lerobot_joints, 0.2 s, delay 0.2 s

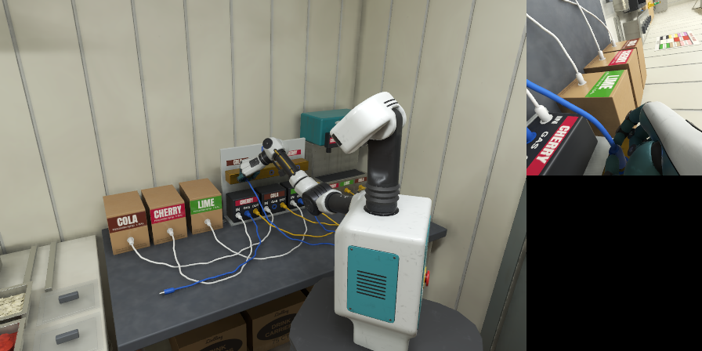R joints 65 37 58 51 -79 -87, 667 -527 207, 53 -34 -78, 54 84 0, 3, tips 17 33 106, 19 59 108, 7 45 62, -10 43 55, -22 42 51. Torso joints 297. Base. Camera -65 659 753, 44 -82 -35, -88 -47 0
{"j1.pos": 64.5, "j2.pos": 37.4, "j3.pos": 58.0, "j4.pos": 51.4, "j5.pos": -79.4, "j6.pos": -86.6, "grip.pos": 4, "thumb_x.pos": 17.4, "thumb_y.pos": 33.2, "thumb_z.pos": 106.5, "index_x.pos": 18.7, "index_y.pos": 58.5, "index_z.pos": 108.1, "middle_x.pos": 6.8, "middle_y.pos": 44.8, "middle_z.pos": 62.2, "ring_x.pos": -9.9, "ring_y.pos": 43.4, "ring_z.pos": 55.4, "little_x.pos": -22.4, "little_y.pos": 41.7, "little_z.pos": 51.0, "t1.pos": 297.5, "forward.pos": 0.0, "left.pos": 0.0, "turn_left.pos": 0.0}

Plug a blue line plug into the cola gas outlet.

{"j1.pos": 57.8, "j2.pos": 38.9, "j3.pos": 64.9, "j4.pos": 52.8, "j5.pos": -69.8, "j6.pos": -89.3, "grip.pos": 0, "thumb_x.pos": 19.6, "thumb_y.pos": 50.3, "thumb_z.pos": 96.5, "index_x.pos": 22.4, "index_y.pos": 42.2, "index_z.pos": 97.1, "middle_x.pos": 6.8, "middle_y.pos": 44.8, "middle_z.pos": 62.2, "ring_x.pos": -10.1, "ring_y.pos": 43.2, "ring_z.pos": 55.6, "little_x.pos": -21.5, "little_y.pos": 41.7, "little_z.pos": 50.7, "t1.pos": 297.5, "forward.pos": -0.1, "left.pos": 0.0, "turn_left.pos": 0.0}
